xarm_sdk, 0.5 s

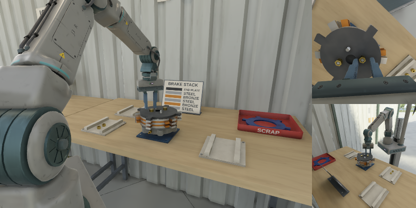R 516 343 144, 0 1 -100, -95 31 0, 30. Base. Camera 90 -324 370, 55 79 -27, 82 -57 -2
arm.set_servo_cartesian([516.2, 342.7, 144.0, 179.9, 0.4, -108.1])
arm.set_gripper_position(235)
base.move(0.0, 0.0, 0.0)

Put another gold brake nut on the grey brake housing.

arm.set_servo_cartesian([447.3, 442.7, 147.6, 180.2, 0.1, -54.3])
